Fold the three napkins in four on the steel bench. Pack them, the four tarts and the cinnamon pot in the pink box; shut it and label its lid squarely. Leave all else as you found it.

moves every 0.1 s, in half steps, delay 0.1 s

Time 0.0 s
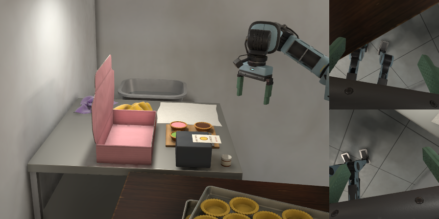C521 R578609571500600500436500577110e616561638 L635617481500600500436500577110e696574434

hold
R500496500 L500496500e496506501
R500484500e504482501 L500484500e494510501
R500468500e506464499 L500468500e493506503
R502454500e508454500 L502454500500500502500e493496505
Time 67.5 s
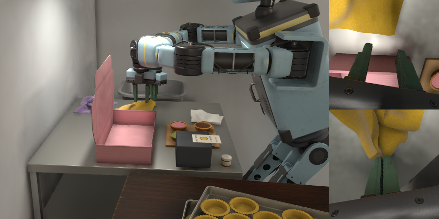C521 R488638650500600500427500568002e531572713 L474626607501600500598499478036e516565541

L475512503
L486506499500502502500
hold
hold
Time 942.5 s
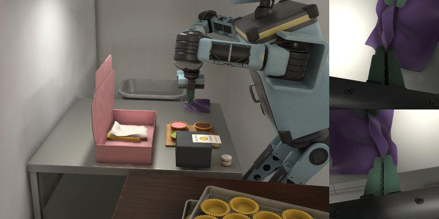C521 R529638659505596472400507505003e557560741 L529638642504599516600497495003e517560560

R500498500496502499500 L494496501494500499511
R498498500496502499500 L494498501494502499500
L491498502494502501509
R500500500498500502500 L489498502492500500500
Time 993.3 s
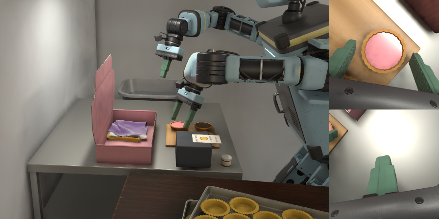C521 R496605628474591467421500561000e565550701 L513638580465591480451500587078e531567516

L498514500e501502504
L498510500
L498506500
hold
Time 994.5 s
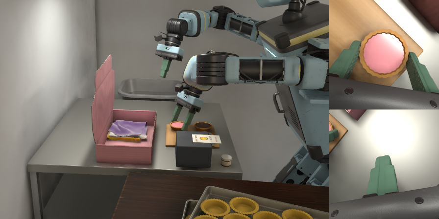C521 R496605628474591467421500561000e565549701 L512641580465591480451500587068e531567517

hold
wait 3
L500500500500500500497
L500500500500500500496
L500500500500500500490
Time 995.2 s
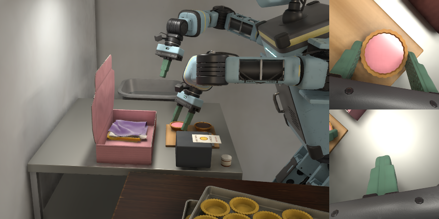C521 R496605628474591467421500561000e565549701 L512641580465591481451500587064e531567517

hold
L500500500500500500503
hold
hold
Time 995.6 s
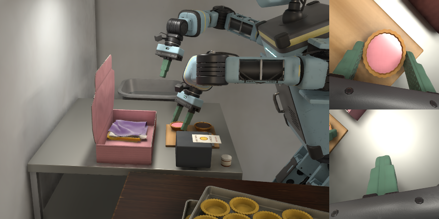C521 R496605628474591467421500561000e565549701 L512641580465591481451500587064e531567517

L500496500
L500492500
L500490500
L500488500
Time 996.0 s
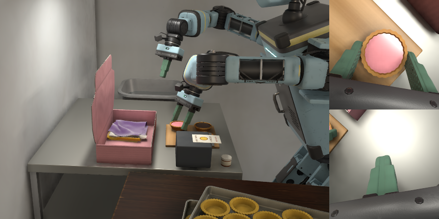C521 R496605628474591467421500561000e565549701 L512639580465591481451500587064e531567516

L500486500
L500484500
L500484500
L500486500
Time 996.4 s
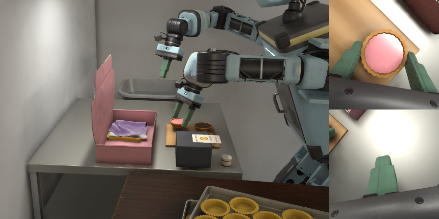C521 R496605628474591467421500561000e565549701 L512637580465591481451500587064e531565516

L500490500
L500494500
hold
L500498500
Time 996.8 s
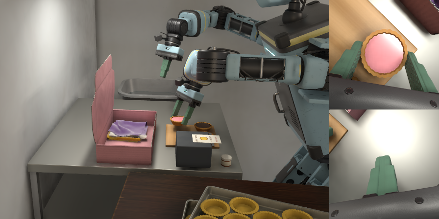C521 R496605628474591467421500561000e565549701 L512635580465591481451500587064e531564516

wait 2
L498492500
L496482499
L497476497
L495472497
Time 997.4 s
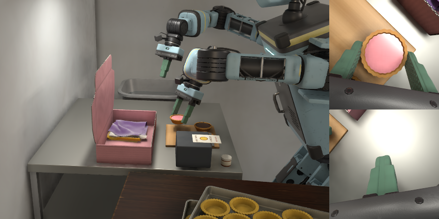C521 R496605628474591467421500561000e565549701 L512633580465591480451500587064e531563515

L493468494
L493468494500498500500
L491470494e501478494
L489472494e502478492
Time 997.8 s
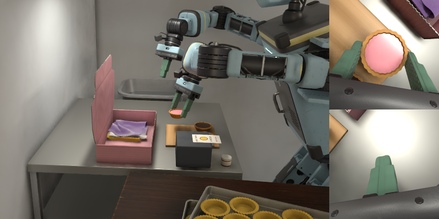C521 R496605628474591467421500561000e565549701 L511626579465591480451500587064e531560514

L488478491500498500500e502484492
L486482491
L484488488500498500500
L481492486
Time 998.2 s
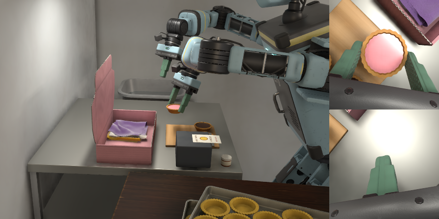C521 R496605628474591467421500561000e565549701 L508621577465591480450500587064e531556512

L476494480500496500500
L470494477
L465496474500496500500
L461496473500494500500
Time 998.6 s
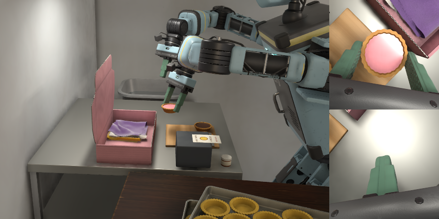C521 R496605628474591467421500561000e565549701 L502620573465591479448500585064e532556508

L457496470500494500500
L457498470500494500500
L459498471498494500500
L459498471e502496490
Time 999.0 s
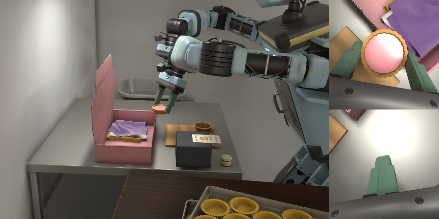C521 R496605628474591467421500561000e565549701 L493619567466592478444500583064e532556505

L461500471500496502500e503494488
L461502471502494502500
L459504471500494500500
L455504470500494500500
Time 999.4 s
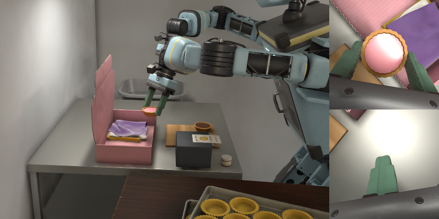C521 R496605628474591467421500561000e565549701 L485619561467591476441500581064e532556503

L455506470500494500500
L457506470
L461506473500496500500
L462506475500496500500
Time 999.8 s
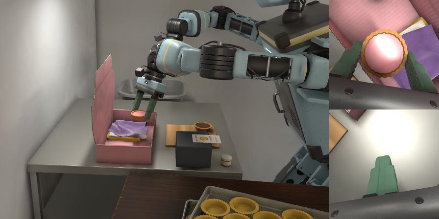C521 R496605628474591467421500561000e565549701 L475621554468591475438500579064e532558502

L467508481500496502500
L473510484500496502500
L478510487
L482512490500498500500
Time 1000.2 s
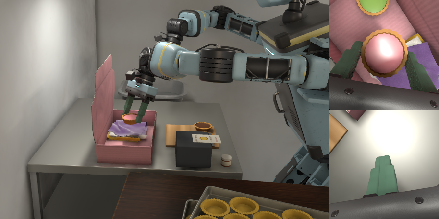C521 R496605628474591467421500561000e565549701 L468622550469591474436500576064e532561503

L483516492
L485518493500498500500
L485520493e501506506
L485522493500498500500
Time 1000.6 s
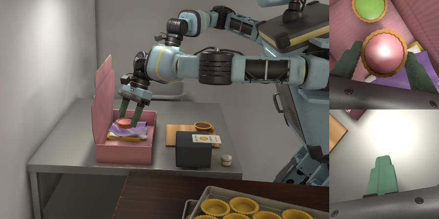C521 R496605628474591467421500561000e565549701 L464626548470591473434500576064e531563505

L485522493
L487522493
L489522495500498502500
L490520498
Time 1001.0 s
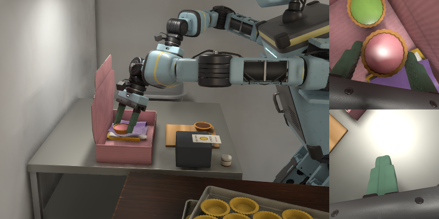C521 R496605628474591467421500561000e565549701 L461631546470591473434501575064e531566507

L491518496
L493516496
L497514497
L498508500
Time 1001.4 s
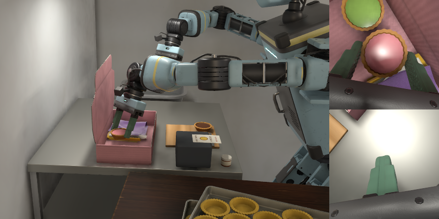C521 R496605628474591467421500561000e565549701 L459635546470591472433500574064e531568508

L498504500
hold
hold
hold
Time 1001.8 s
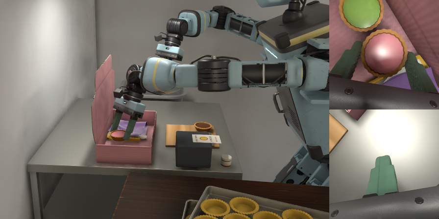C521 R496605628474591467421500561000e565549701 L459636545469591472433500574064e531569509

L500504500
L498508500
L496512499
L494512499
L496514501
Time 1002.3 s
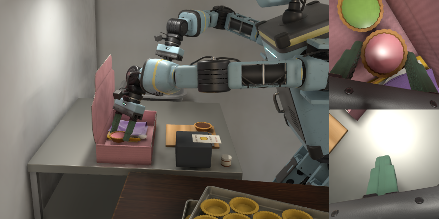C521 R496605628474591467421500561000e565549701 L458638545469591472433500574064e531570509

L496512501
L496512499
L497510497
L496508499
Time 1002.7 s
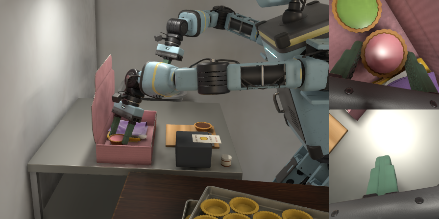C521 R496605628474591467421500561000e565549701 L457641545469591473433500574064e531573511

L498506500
L498506500
L498504500
L498504500
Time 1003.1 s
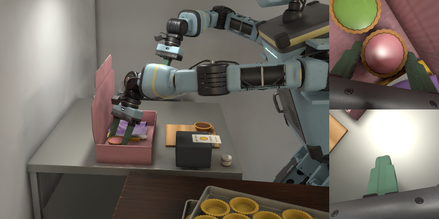C521 R496605628474591467421500561000e565549701 L457642545470591472433500574064e531573512

hold
L500502500
L500502500500500500508
hold
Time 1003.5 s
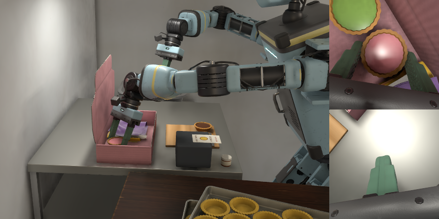C521 R496605628474591467421500561000e565549701 L457643545469591472433500574064e531574512

hold
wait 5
L500496500
L502492502
L503488503
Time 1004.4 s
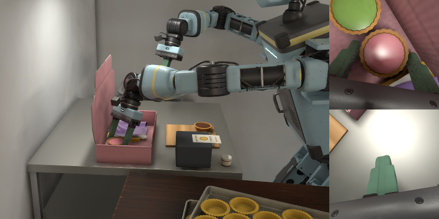C521 R496605628474591467421500561000e565549701 L457643545470591472433500574072e531574512

L505484503
L505482503
L507480504e499482496
L507480504e499480494
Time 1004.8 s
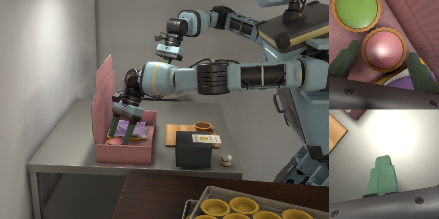C521 R496605628474591467421500561000e565549701 L458639546469591472433500574072e531572511

L507476504
L511478505
L511470505502500498500
L517468506
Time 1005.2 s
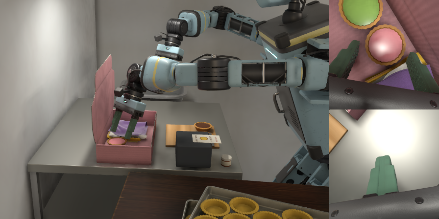C521 R496605628474591467421500561000e565549701 L459634547469591472433500574072e531568509

L520464504502502498500
L523462505503504497500
L525464506503504495500
L528470504503504497500
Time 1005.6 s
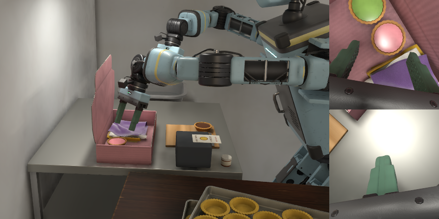C521 R496605628474591467421500561000e565549701 L464627548470592475434499575072e531564505

L530472503503506497500
L533478497503508495500e507478469
L539482492504508493496
L546484486504510493500
